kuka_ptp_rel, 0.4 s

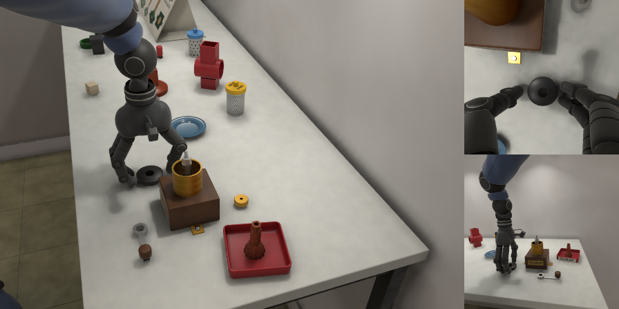R joints -40 136 33 121 -58 20 -13, 653 -352 24, 0 0 -100, -98 21 0, 67, tips 0 -46 176, 15 44 178, -15 44 178. Torso joints 494. Base. Camera 408 -1071 618, 43 68 -59, 85 -53 2

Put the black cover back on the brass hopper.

GRIP(53.0)
SET_thumb({thumb_x 0.0, thumb_y 8.1, thumb_z 0.0})
SET_index({index_x 0.0, index_y -8.0, index_z 0.0})
SET_middle({middle_x 0.0, middle_y -7.7, middle_z 0.0})
